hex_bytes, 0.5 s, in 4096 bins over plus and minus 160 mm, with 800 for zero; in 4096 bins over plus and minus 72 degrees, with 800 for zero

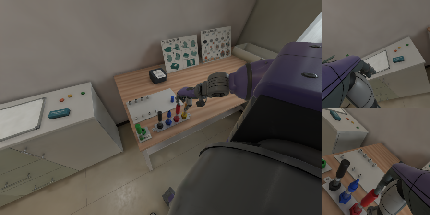R 109 424 369, -2 100 3, -67 -4 74, 17, tips 15 24 124, 15 68 124, 6 44 74, -10 40 66. L -469 134 18, 0 100 0, 71 0 -71, 96, tips 15 12 123, 21 -106 124, 4 -106 125, -13 -107 122. Base. Head -45 50. Camera 578, 0 77 64, 100 0 0

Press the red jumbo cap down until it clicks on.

7F680B71D800800800C288097F47FF80282F80F800800800800800800800800800800800800000800800800800800800800800800800800800800800800800800
